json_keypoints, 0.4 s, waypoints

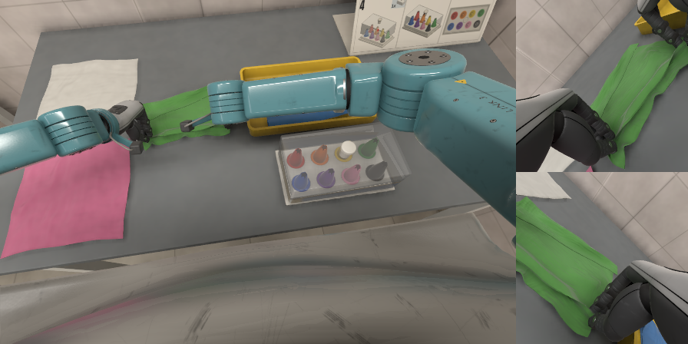R 510 13 16, 2 0 -100, 100 -1 2, 0, tips 13 32 123, 20 43 123, 7 46 123. L 498 216 18, 7 -2 -100, -98 21 -7, 0, tips 16 -34 124, 21 -47 124, 4 -46 125. Base. Head -9 66. Camera 117 -9 545, 41 -6 -91, -15 -99 0
{"right": {"points": [507.2, 12.7, 135.8, 499.8, 13.3, 15.6, 519.8, 13.2, 16.0], "thumb": [13.1, 31.8, 123.0], "index": [20.3, 42.6, 122.8], "middle": [7.3, 46.4, 123.2]}, "left": {"points": [489.5, 218.5, 137.3, 488.4, 218.2, 16.9, 507.9, 214.1, 18.4], "thumb": [15.7, -33.6, 124.0], "index": [21.4, -46.8, 124.5], "middle": [4.4, -45.8, 124.7]}, "base": [0.0, 0.0, 0.000], "head": [-0.150, 1.149]}

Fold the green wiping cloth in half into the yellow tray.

{"right": {"points": [507.2, 12.0, 136.3, 499.6, 12.3, 16.1, 519.6, 12.2, 16.5], "thumb": [17.9, 60.5, 111.7], "index": [18.4, 26.3, 113.3], "middle": [5.3, 39.3, 119.4]}, "left": {"points": [489.2, 219.2, 137.3, 487.5, 219.4, 16.9, 507.0, 215.3, 18.3], "thumb": [19.1, -66.1, 109.7], "index": [18.0, -26.6, 113.5], "middle": [5.1, -36.2, 119.5]}, "base": [0.0, -0.1, 0.000], "head": [-0.151, 1.149]}
